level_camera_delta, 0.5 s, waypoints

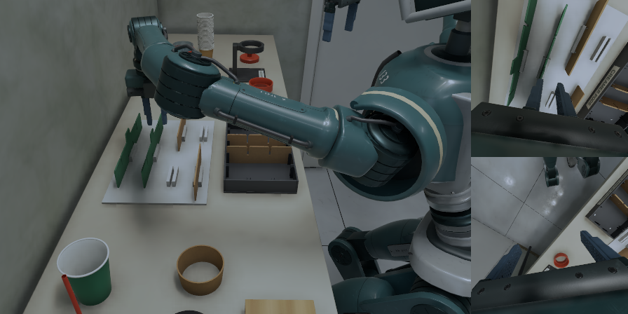R 280 321 1034, 0 100 0, -66 0 -76, 110. L -183 466 807, 1 100 0, 99 -1 12, 24. Base. Camera 573, 1 58 81, 100 -1 0

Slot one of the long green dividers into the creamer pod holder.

R500500500 L484553499501515501500 B500500500
